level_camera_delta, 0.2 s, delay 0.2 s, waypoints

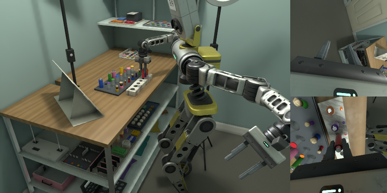R -16 703 1645, 0 100 0, 92 0 -39, 21. L 265 517 501, -71 70 -9, -50 -41 76, 50. Base. Camera 1606, 0 49 87, 100 0 0

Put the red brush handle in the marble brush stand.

R500535500500500500480 L500500500499501500500 B500500500
